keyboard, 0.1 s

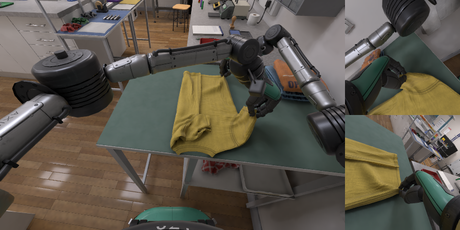R 245 377 547, -5 100 4, -76 -6 65, 0, tips 15 46 122, 21 59 126, 4 57 124, -12 54 122, -28 56 110. L 254 335 280, 3 100 0, -100 3 7, 0, tips 17 -45 122, 21 -59 125, 4 -53 124, -13 -52 122, -27 -54 109. Base. Head 0 45. Camera 1314, 0 77 63, 100 0 0

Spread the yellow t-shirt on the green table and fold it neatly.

R> a2 r1 L> a6 r4
